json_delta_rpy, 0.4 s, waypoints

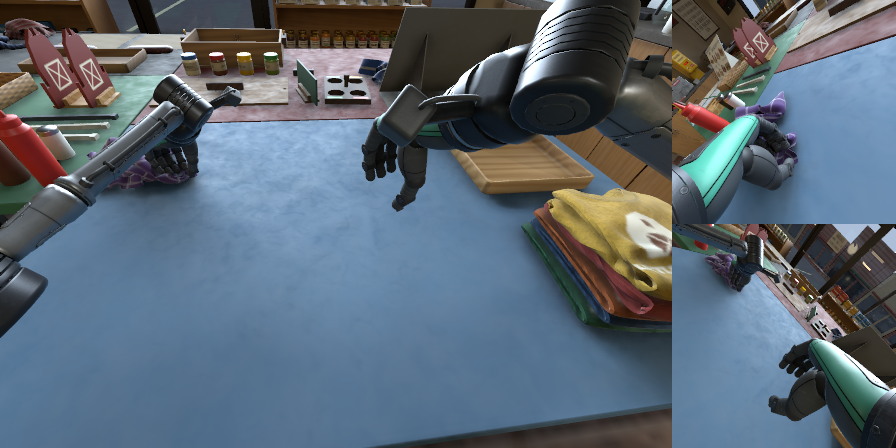R 495 -113 152, 14 4 -99, 93 35 14, 44, tips 15 17 124, 21 77 126, 4 77 125, -13 77 122, -28 79 109. L 753 251 14, 7 7 -100, -67 -74 -10, 17, tips 17 -37 121, 21 -66 124, 4 -71 124, -12 -69 122, -28 -71 109. Base. Head -6 30. Camera 204 -9 380, 70 -9 -71, -10 -99 3

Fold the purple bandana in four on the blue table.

{"right": {"position": {"x": 0.0, "y": 0.2, "z": -0.3}, "thumb": {"thumb_x": 0.1, "thumb_y": -0.1, "thumb_z": 0.0}, "index": {"index_x": 0.0, "index_y": 0.1, "index_z": 0.0}, "middle": {"middle_x": 0.1, "middle_y": -0.7, "middle_z": -0.1}, "ring": {"ring_x": 0.0, "ring_y": -0.5, "ring_z": 0.0}, "little": {"little_x": 0.1, "little_y": -0.7, "little_z": 0.0}}, "left": {"position": {"x": 1.2, "y": 0.6, "z": -0.4}, "rotation": {"roll": 0.1, "pitch": -0.1, "yaw": 0.0}, "grip": 0.04, "thumb": {"thumb_x": -0.1, "thumb_y": -6.4, "thumb_z": -1.1}, "index": {"index_x": 0.0, "index_y": 5.9, "index_z": -0.2}, "middle": {"middle_x": 0.0, "middle_y": 5.8, "middle_z": 0.2}, "ring": {"ring_x": 0.0, "ring_y": 5.9, "ring_z": 0.0}, "little": {"little_x": 0.0, "little_y": 5.7, "little_z": 0.0}}}
